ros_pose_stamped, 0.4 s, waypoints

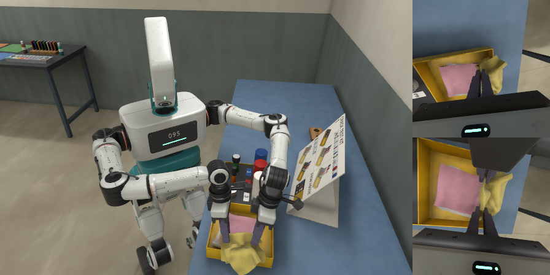R 519 19 75, 19 3 -98, 77 -62 14, 11. L 575 96 75, 1 -20 -98, 77 -62 14, 4. Base. Camera 1010 -306 888, -73 38 -57, 47 88 -1
right_pose: {position: {x: 0.5187, y: 0.0188, z: 0.0749}, orientation: {x: 0.896, y: 0.434, z: 0.094, w: 0.030}}
right_gripper: {position: 0.0110}
left_pose: {position: {x: 0.5749, y: 0.0957, z: 0.0752}, orientation: {x: 0.899, y: 0.426, z: -0.038, w: 0.096}}
left_gripper: {position: 0.0045}
base: {forward: 0.0000, left: 0.0000, turn_left: 0.000}

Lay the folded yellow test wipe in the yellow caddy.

right_pose: {position: {x: 0.5074, y: 0.0271, z: 0.0666}, orientation: {x: 0.897, y: 0.434, z: 0.087, w: 0.018}}
right_gripper: {position: 0.0056}
left_pose: {position: {x: 0.5635, y: 0.1041, z: 0.0665}, orientation: {x: 0.899, y: 0.427, z: -0.046, w: 0.080}}
left_gripper: {position: 0.0000}
base: {forward: -0.0001, left: 0.0001, turn_left: 0.000}
